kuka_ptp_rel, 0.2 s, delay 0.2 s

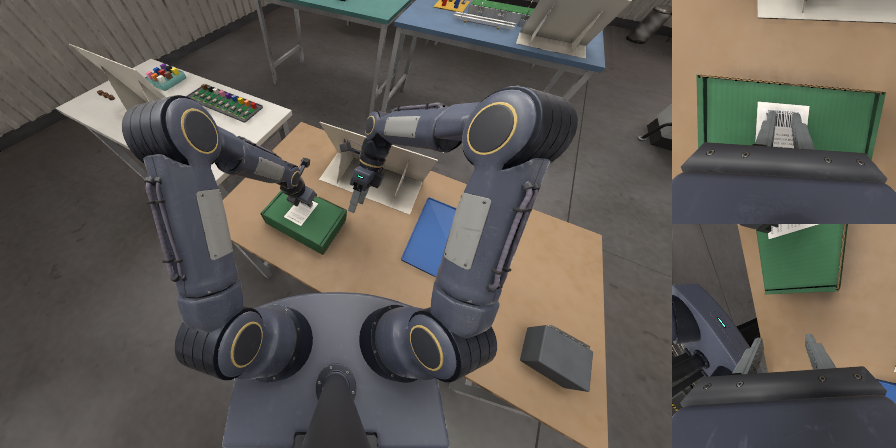R joints -16 43 -3 87 3 75 -44, 430 -63 215, -40 23 -88, 77 -44 -47, 60. L joints -11 49 -7 101 -25 19 -2, 527 111 88, 25 -15 -96, -50 -87 0, 22. Torso joints 578. Base. Head 0 60. Camera 40 0 775, 50 0 -87, 0 -100 0

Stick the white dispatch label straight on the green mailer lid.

R: PTP_REL {A1 -0.02, A2 -0.06, A3 0.00, A4 0.06, A5 0.00, A6 -0.02, A7 0.02}
L: PTP_REL {A1 -0.12, A2 -1.45, A3 0.30, A4 0.34, A5 0.12, A6 1.01, A7 -0.20}
L: GRIP(32.1)
